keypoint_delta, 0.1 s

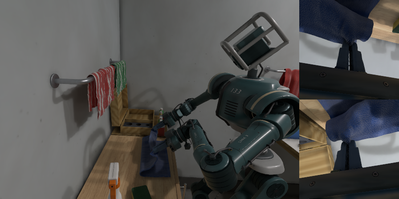R 51 471 937, -81 59 -1, 0 -2 -100, 3. L 44 469 709, -82 58 0, 0 0 -100, 4. Base. Camera 585, 1 30 95, 100 -3 0

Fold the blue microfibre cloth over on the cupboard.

R519516501491485495491485504 L519516498491485496491485505 B500500500
